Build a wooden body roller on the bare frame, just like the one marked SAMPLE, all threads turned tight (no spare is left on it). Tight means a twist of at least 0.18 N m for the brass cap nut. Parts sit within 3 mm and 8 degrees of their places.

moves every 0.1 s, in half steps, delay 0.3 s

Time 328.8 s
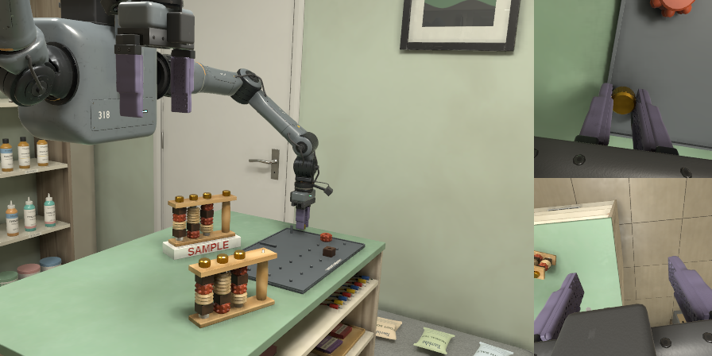C511 R467513418500600500458500409094e400444451 L536629686501600500451500413025e480510690

L483482435500464500500
L486486433500464500500
L486488433500462502500
L485486435500462502500
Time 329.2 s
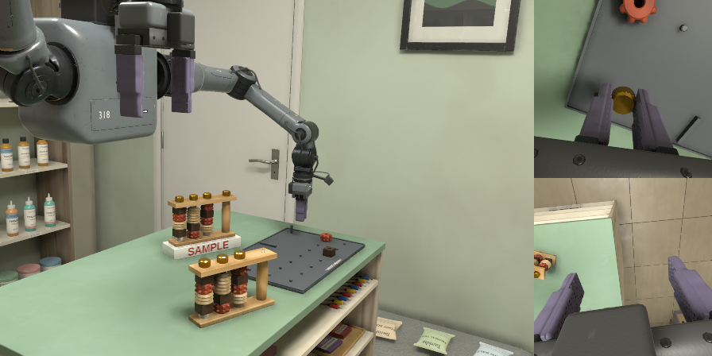C511 R467513418500600500458500409094e400444451 L533620673500600500475500403025e476507693

L485486435500464500500
L488488433500464500500
L485488435500464500500
L485488435500462500500
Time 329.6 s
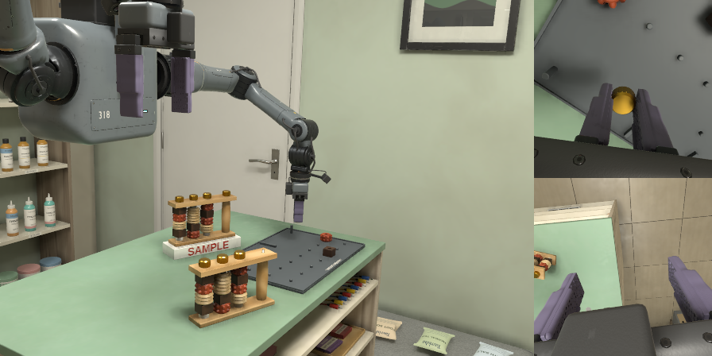C511 R467513418500600500458500409094e400444451 L530617658500600500504500400025e478507692

L485488435500462500500
L485486435500464500500e530498478
L485486435498464502500e530496476
L488486433498462500500e530500474
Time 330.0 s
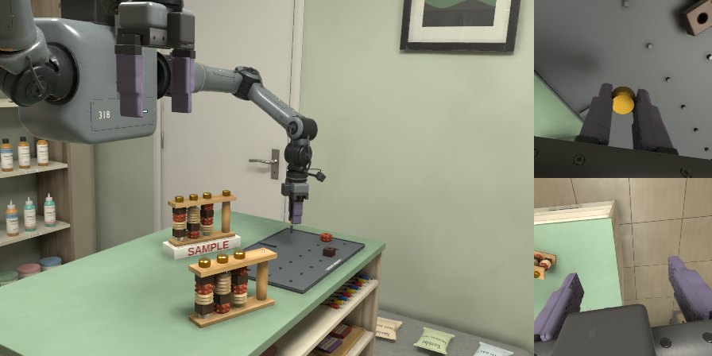C511 R467513418500600500458500409094e400444451 L526614644500600500532500405025e482508689

L485488435500462500500e533502470
L485488435500464500500e536500465
L485486435500464502500
L486486433500462502500
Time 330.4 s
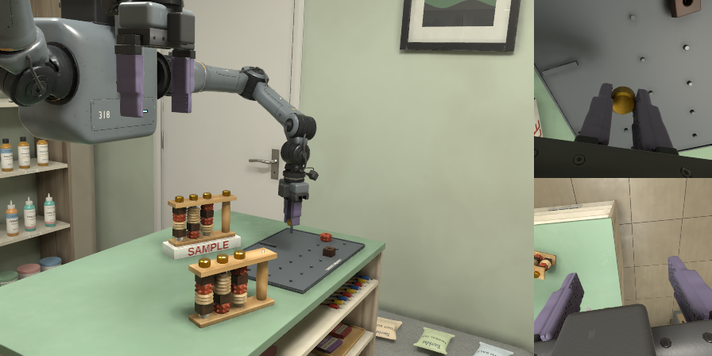C511 R467513418500600500458500409094e400444451 L523611629500600500557500418025e488508684

L485488435500462500500
L485486435500464500500
L485486435500464500500
L485488435500462500500
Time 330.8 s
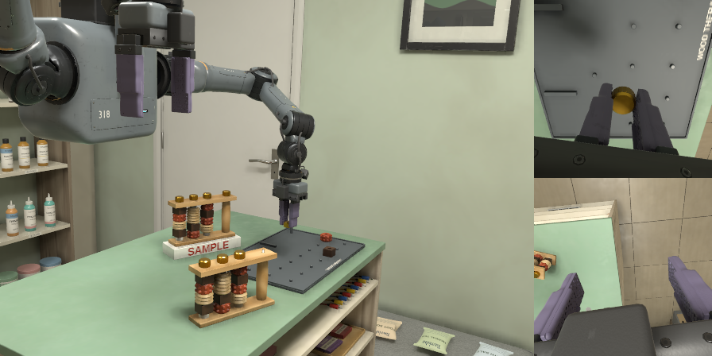C511 R467513418500600500458500409094e400444451 L520608614500600500578500437025e496508676

L486488433500462500500
L486486433500464500500e532496446
L485486435500464500500e533480438
L485486435500464500500e532478434
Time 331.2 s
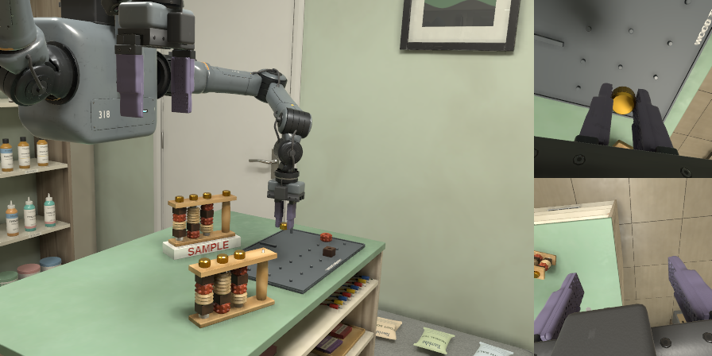C511 R467513418500600500458500409094e400444451 L517605600500600500593500462025e503509666

L486486433500462500500e528476433
L485486435500462502500e524484433
L485486435500464500500e520486436
L483490435500464500500e518478432
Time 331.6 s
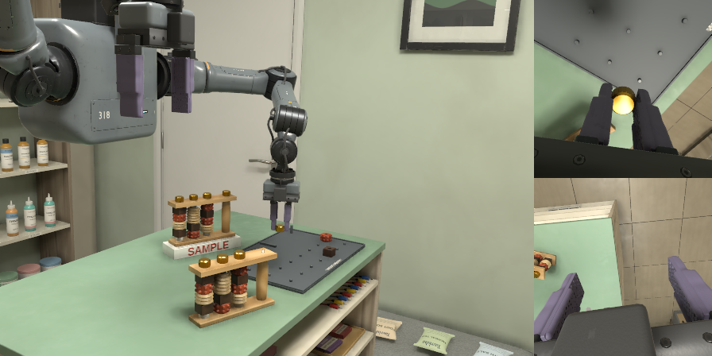C511 R467513418500600500458500409094e400445451 L513602585501600500599499489025e510506653

L484488431500462500500e515480427
L485486423500464500500e513492427
L480490414500468500500e507482410
L479494408500474500500e502486403
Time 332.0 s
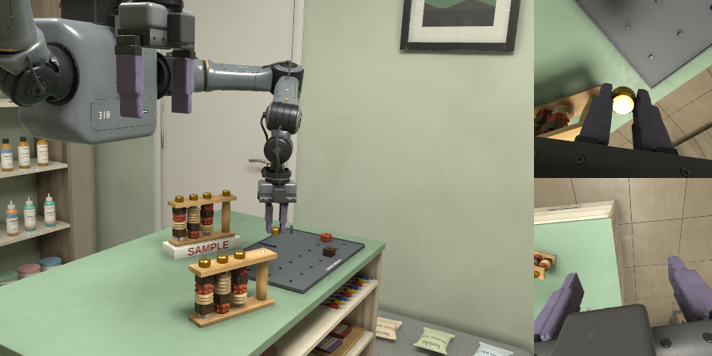C511 R467513418500600500458500409094e400444451 L510600572500600500599500514025e515502637

L485498423498486500500e497500425
L488502448498494500500e495502449
L494500475e498498475
L499500492e499504494
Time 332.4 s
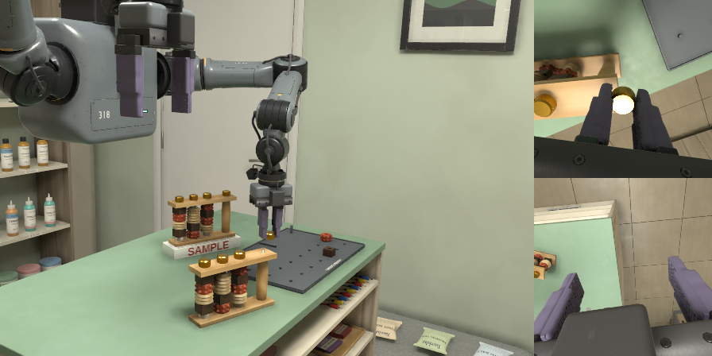C511 R467513418500600500458500409094e400444451 L506597552500600501591500541025e517499617

Le500506502
hold
hold
hold
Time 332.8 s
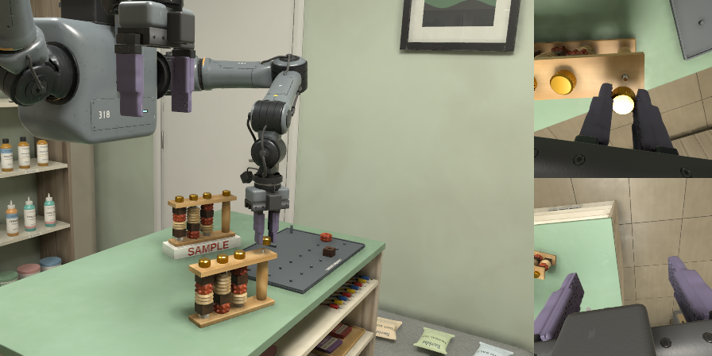C511 R467512418500600500458500409094e400444451 L504597544500600500590500544025e516500611

hold
L495506509
L491512517
L494518513
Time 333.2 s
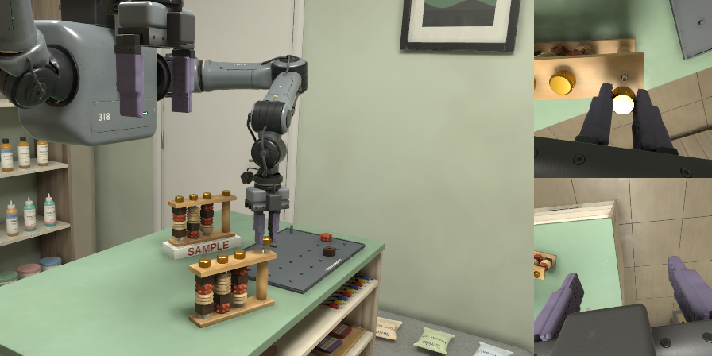C511 R467512418500600500458500409094e400445451 L504598544500600500590500544025e516500611

L497518506
hold
L500502500
hold
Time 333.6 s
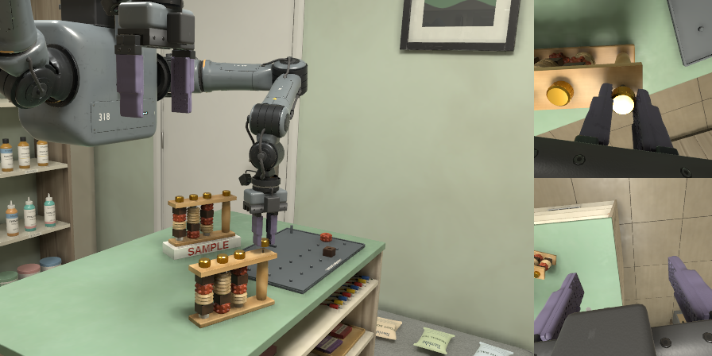C511 R467513418500600500458500409094e400445451 L503600547500600500590500544025e516501613

hold
L500500500
L500504500
L500510500
L500512500
L500510500
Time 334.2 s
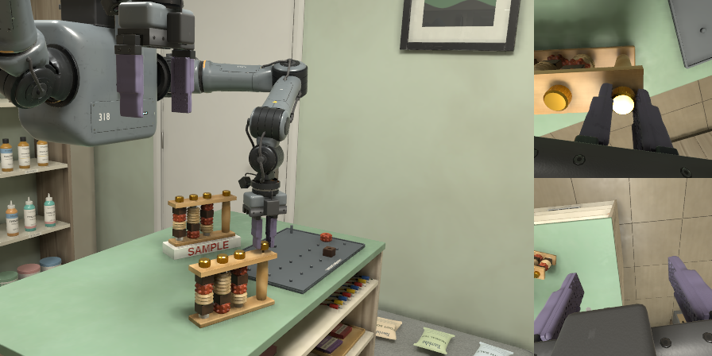C511 R467513418500600500458500409094e400445451 L503601547500600500590500544025e516502612

L500500500
hold
hold
hold
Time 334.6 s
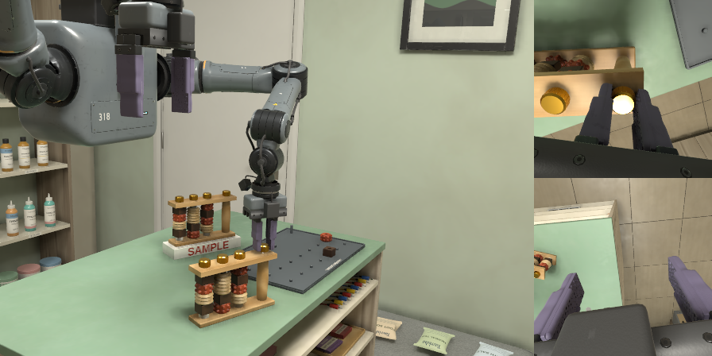C511 R467513418500600500458500409094e400445451 L503603547500600500590500544025e516503612

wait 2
L500500500500516500500
L500502500502538500500
L500502500502568500500
L500502500500594500500e499476492
L498502500500606500500
L498502500500608500500
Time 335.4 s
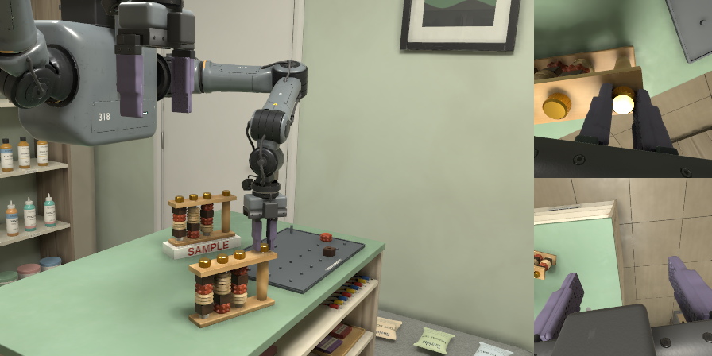C511 R467513418500600500458500409094e400445451 L503603547500600500595500531025e516503612

L498502500500608500500
L498502500500608500500e496474487
L498502500500608500500
L498502500500606500500
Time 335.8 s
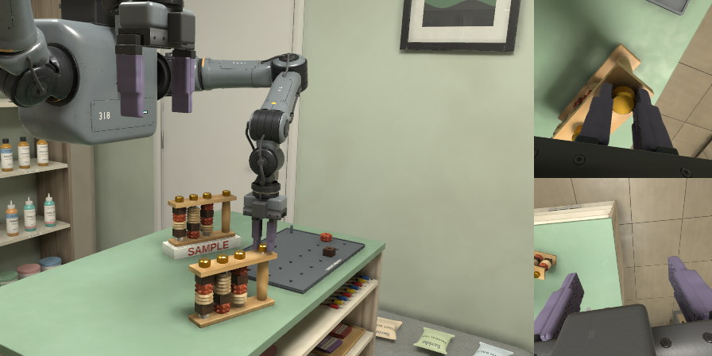C511 R467513418500600500458500409094e400445451 L503603547500600500594500465025e516498610

L498502500500606500500e494470487
L498502502500608500500
L498502502500608500500
L498502502500608500500
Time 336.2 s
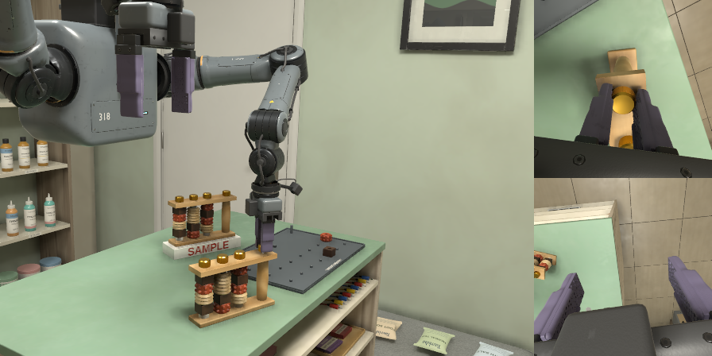C511 R467513418500600500458500409094e400445451 L503603547500600500528500404025e515493607

L498502502502608500500e499492496
L498500502502608500500
L498500502500608502500e500502500
L500502502500608502500e501502504
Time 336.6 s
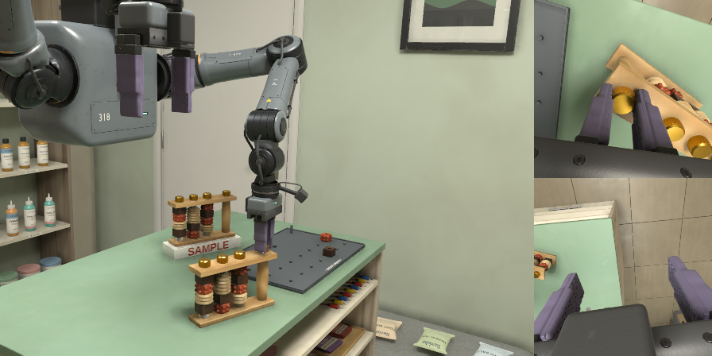C511 R467513418500600500458500409094e400445451 L503603547500600499448500415025e513487604

L500500502500606500500e502508502
L500500502500608500500
L500500502500608500500e500502500
L500500502502608500500e500506498
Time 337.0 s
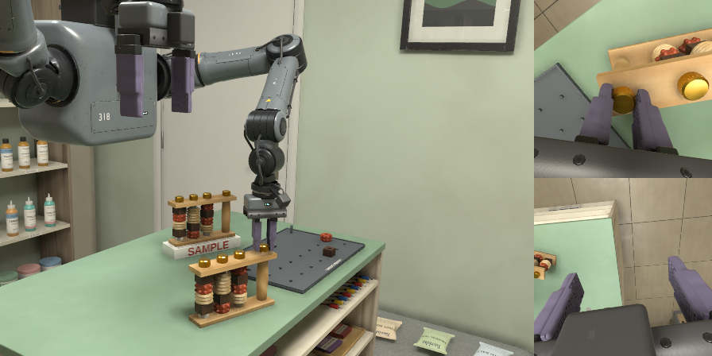C511 R467513418500600500458500409094e400445451 L503603547500600500402500481025e513487604

L500500502500606500500e500504500
L500500500500606500500
L500500500500608500500
L502500500500602500500
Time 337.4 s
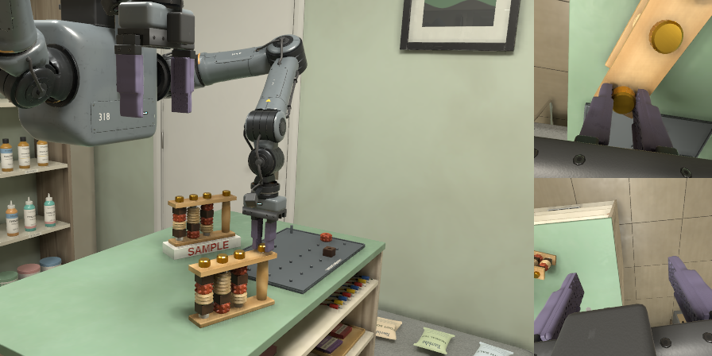C511 R467513418500600500458500409094e400445451 L503603547500600500420500560025e513487604

L500500500500562500500
L500500500500520500500
hold
hold
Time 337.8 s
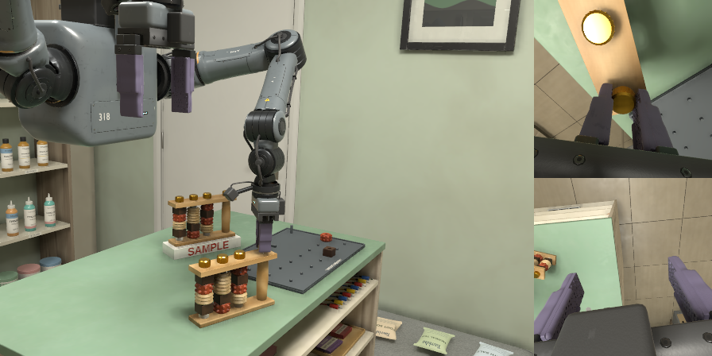C511 R467513418500600500458500409094e400445451 L503603547500600500487500599025e512484602

L500500500500500500510
L500500500500500500508
hold
hold
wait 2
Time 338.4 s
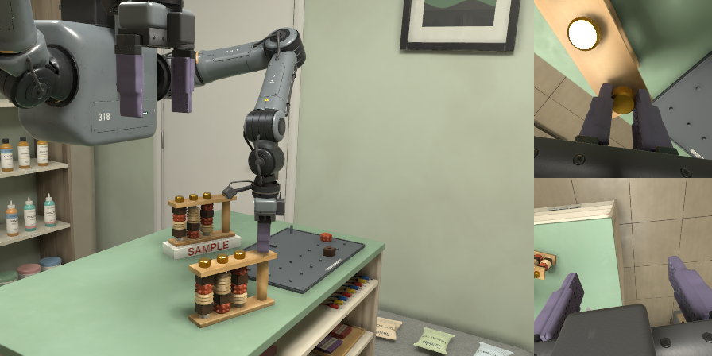C511 R467513418500600500458500409094e400445451 L503603547500600500496500600025e512483601

L500500500500476500500
L500500500500434500500
L502500500500408500500
L502500500500400500500
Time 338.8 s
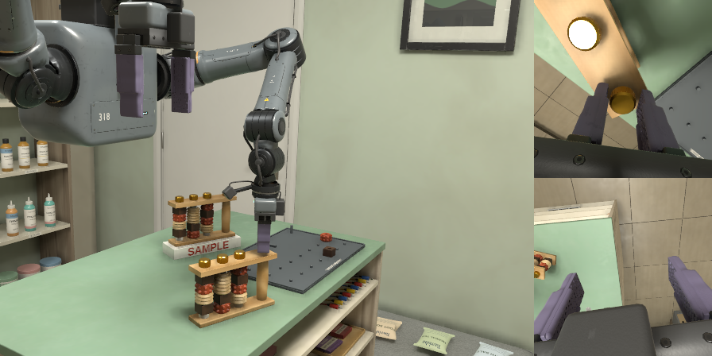C511 R467513418500600500458500409094e400445451 L503603547500600500496500600033e512483601

L500500500500398500500
L498502500500398500500
L500500500500398500500e504518511
L500500500500398500500
